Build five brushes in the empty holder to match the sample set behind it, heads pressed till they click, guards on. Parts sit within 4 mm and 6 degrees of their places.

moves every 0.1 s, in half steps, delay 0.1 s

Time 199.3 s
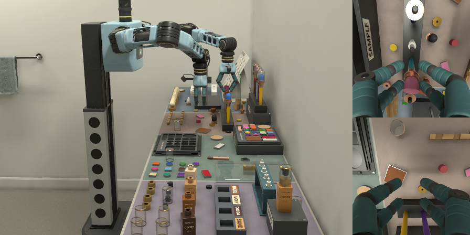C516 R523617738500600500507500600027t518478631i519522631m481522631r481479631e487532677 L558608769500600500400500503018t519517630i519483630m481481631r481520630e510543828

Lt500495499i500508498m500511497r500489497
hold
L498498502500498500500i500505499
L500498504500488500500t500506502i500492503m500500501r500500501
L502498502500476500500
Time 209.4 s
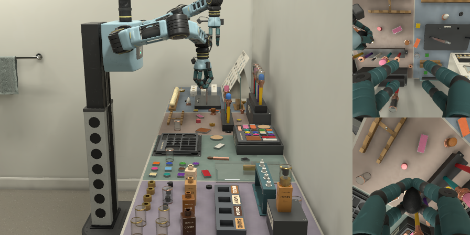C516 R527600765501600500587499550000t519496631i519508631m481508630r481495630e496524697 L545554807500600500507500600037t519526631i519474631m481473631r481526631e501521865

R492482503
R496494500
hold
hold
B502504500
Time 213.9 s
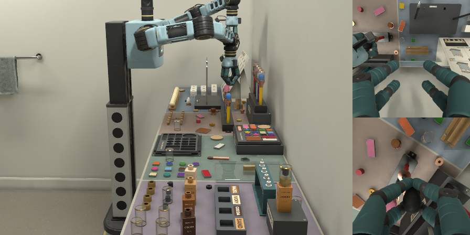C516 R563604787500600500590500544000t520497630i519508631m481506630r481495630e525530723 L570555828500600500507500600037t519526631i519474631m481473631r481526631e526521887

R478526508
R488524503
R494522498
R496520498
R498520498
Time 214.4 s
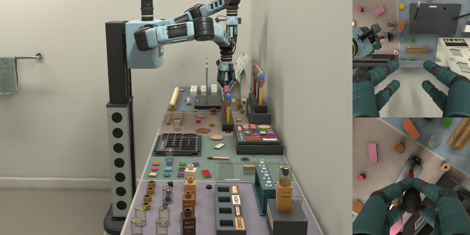C516 R559609789500600499590500544000t520497630i519508631m481506630r481495630e525531724 L570554828500600500507500600037t519526631i519474631m481473631r481526631e526521887

R498526498
R500532498
R500536496500500502500
R500540496i500470481
R500544496r500526484
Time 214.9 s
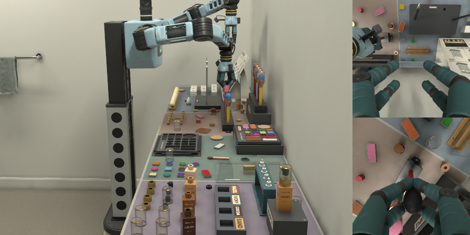C516 R559610789501600500590499544000t520498629i519508631m481505629r481495628e525532725 L569554828500600500507500600037t519526631i519474631m481473631r481526631e526521886

R504502498500500500500
hold
hold
hold
hold
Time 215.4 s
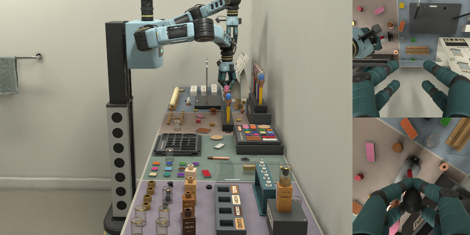C516 R561609789501600500590500544000t520498629i519508631m481505629r481495629e525532725 L571555828499600500507500600037t519526631i519474631m481473631r481526631e526521886

R494502500
Ri500471481r500526483
Ri500470481
R500502498
hold
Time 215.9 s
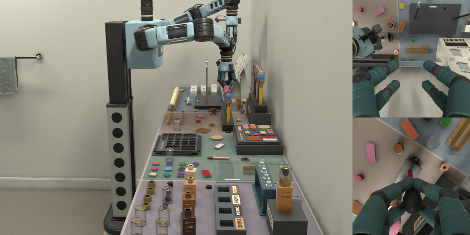C516 R560609789501600500590499544000t520498629i519508631m481505629r481495629e525532725 L570554828500600500507500600037t519526631i519474631m481473631r481526631e526521887

hold
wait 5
R496512496500500502500
R494520494
R494520494
R496520494
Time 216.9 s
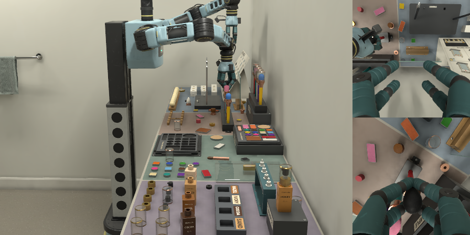C516 R560609789501600500590500544000t520498629i519508631m481505629r481495629e525532724 L570554828500600500507500600037t519526631i519474631m481473631r481526631e526521887

hold
hold
R500506496
R498492496 L500500498
R498482498502500502500
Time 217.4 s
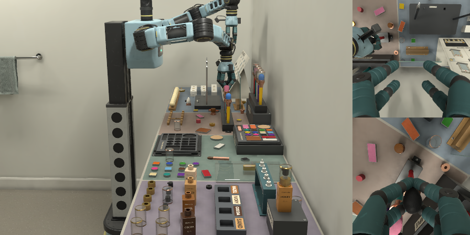C516 R559609789501600500590500544000t520498629i519508631m481505629r481495629e525532724 L570555828500600500507500600037t519526631i519474631m481473631r481526631e526521886

R498472498
R496474498
hold
R496494500
hold
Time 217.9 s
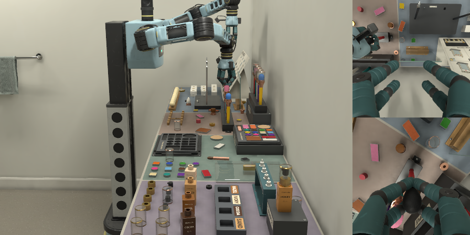C516 R559606788500600501590500544000t520498629i519508631m481505629r481495629e525531723 L570554828500600500507500600037t519526631i519474631m481473631r481526631e526521887

hold
hold
hold
R510488495498502500500e501492508
R521480490
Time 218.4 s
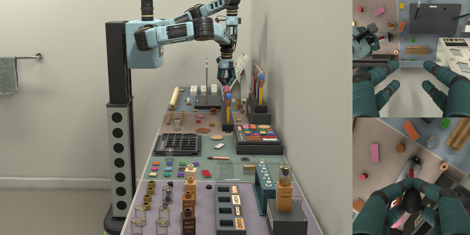C516 R559606789500600501590500544000t520498629i519508631m481505629r481495629e525531723 L570555828500600500507500600037t519526631i519474631m481473631r481526631e526521887

R535476483
R539482481500500498500
R529488484
hold
hold
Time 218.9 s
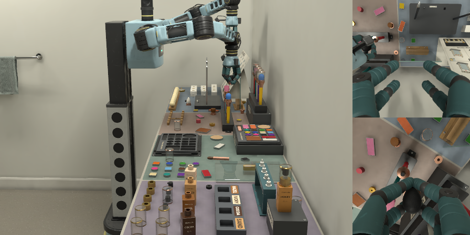C516 R566602786500600500590500544000t520498629i519508631m481505629r481495629e525530723 L570555828500600500507500600037t519526631i519474631m481473631r481526631e526521887

hold
hold
hold
R478508508
R461516515
R455522517
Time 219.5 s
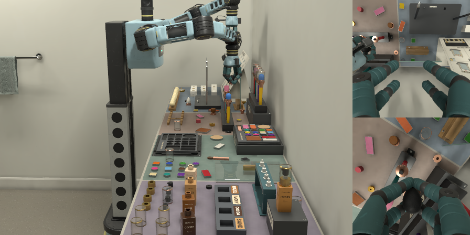C516 R565602786500600500590500544000t520498629i519508631m481505629r481495629e524530723 L570555828500600500507500600037t519526631i519474631m481473631r481526631e526521887

R461522513
R476522508
R488518503
R496512500
hold
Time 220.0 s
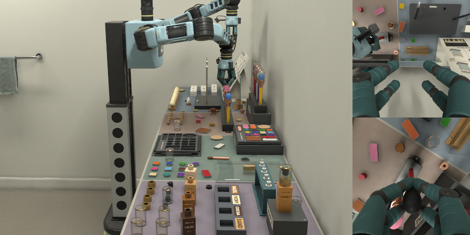C516 R559607788500600500590500544000t520498629i519508631m481505629r481495629e525531723 L570555828500600500507500600037t519526631i519474631m481473631r481526631e526521887

hold
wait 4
R496500498
hold
hold
R498498498
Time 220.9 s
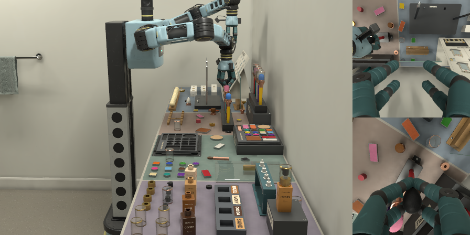C516 R559608788500600500590500544000t520498629i519508631m481505629r481495629e525531723 L570555828500600500507500600037t519526631i519474631m481473631r481526631e526521887

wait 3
R498500500
R498502500
R498506500e500500502
R498512500e502504506
R498516500e502506506
R496520500e502510504
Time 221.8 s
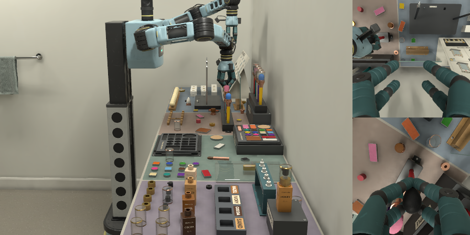C516 R559609788500600500590500544000t520498629i519508631m481505629r481495629e525531724 L570555828500600500507500600037t519526631i519474631m481473631r481526631e526521887

R496520498502500500500e502510502
R496524498
R498526498
R500528498
R500530496
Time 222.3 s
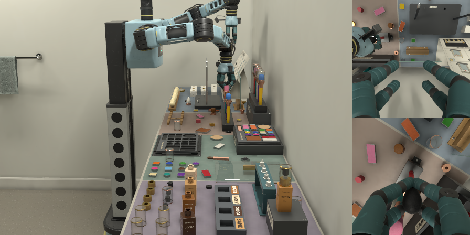C516 R559612789501600501590499544000t520498629i519508631m481505629r481495629e525533724 L570554828500600500507500600037t519526631i519474631m481473631r481526631e526521887

R500524496
R498522496
R498512496498500502500
R500500496
R500498498
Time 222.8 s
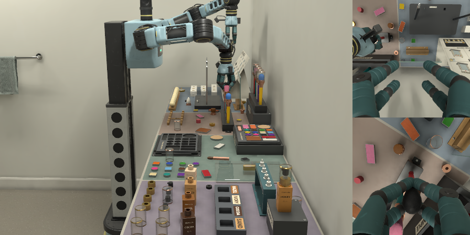C516 R559612789501600501590499544000t520498629i519508631m481505629r481495629e525533724 L570554828500600500507500600037t519526631i519474631m481473631r481526631e526521886

hold
hold
hold
hold
hold
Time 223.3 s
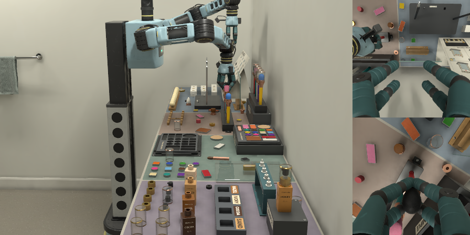C516 R559612789500600500590500544000t520498629i519508631m481505629r481495629e525533724 L570555828500600500507500600037t519526631i519474631m481473631r481526631e526521887

hold
R498496498
R498494498t499517489i500471481m500474483r500526483
R498494498t499510494i500479488m500483490r500518490
Rt499494500i500497497m500500498r500500498
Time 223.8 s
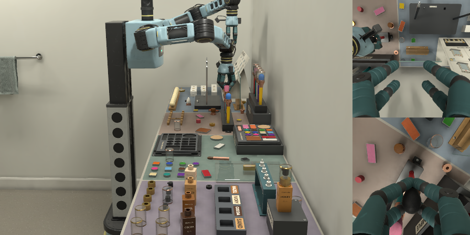C516 R559611788500600500590500544000t520498629i519508631m481505629r481495629e525533724 L570555828500600500507500600037t519526631i519474631m481473631r481526631e526521887

Rt499483501i500510500m500513501r500487501
Rt499483502i500512501m500515502r500486502
Rt499486502i500513502r500486502
Rt499492501i500507501m500507501r500490501
Rt499498500r500496500
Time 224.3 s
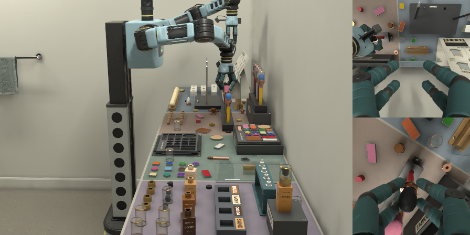C516 R559611788500600500590500544020t519481631i519517631m481517631r481483631e525533724 L570555828500600500507500600037t519526631i519474631m481473631r481526631e526521887

Rr500499500
Rr500501500
Rt500501500
Rr500501500
hold
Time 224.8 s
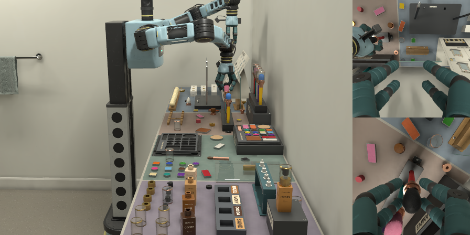C516 R559611788500600500590500544024t519480631i519520631m481520631r481479631e525533724 L570555828500600500507500600037t519526631i519474631m481473631r481526631e526521887

hold
R498464498t500493500i500507500m500507500r500494500 L503526484502512498500i500501500m500501500r500499500
R496428498 L508552467502524496500
R493408490500496500500r500494500e487456485 L512578447501536492500
R488414477500490500500 L511588433501540490500m500501500
R476432448502484500500 L512592423501544490500
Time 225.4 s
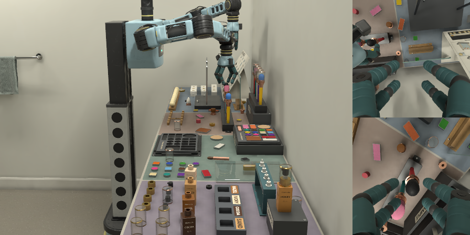C516 R559600788500600500589500545037t519473631i519526631m481526631r481474631e524528722 L572564822502600501521499598036t519526631i519474631m481474631r481526631e528524884

R460454419504480500500 L512594415501544488500
R450478391506480500500 L514594411501546488500e524534440
R445498378506480502500e431504383 L516596411499546486500e522536438
R443512374504482502500 L522600422497546486500e518540445
R443520374504482502500 L530602440495544488500
